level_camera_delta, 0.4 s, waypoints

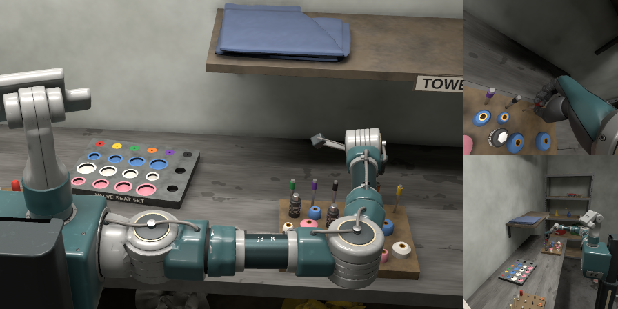R 320 952 1290, 4 100 7, 36 -7 93, 4, tips 15 37 124, 24 55 125, 6 57 126, -10 41 60, -21 40 54. Base. Camera 1058, 1 56 83, 100 -2 0

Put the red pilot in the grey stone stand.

R474462515502497500496t500506498i499498499m500496498r499500499l500500500
